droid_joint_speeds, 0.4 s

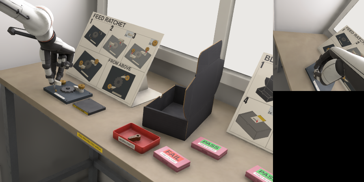R joints 7 21 102 31 37 -75, 694 11 62, 0 -1 -100, 88 47 0, 7, tips 20 51 176, 34 80 177, 8 79 178, -15 61 79, -31 59 72. Torso joints 467. Camera -79 -1116 625, 68 61 -41, 69 -72 7

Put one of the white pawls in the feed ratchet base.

[-0.03, -0.01, 0.04, 0.01, -0.14, 0.20, 1.00, 0.005, 0.012, -0.003, -0.002, -0.006, -0.003, 0.000, -0.004, -0.003, 0.000, 0.000, 0.000, 0.000, 0.000, 0.000, 0.000]
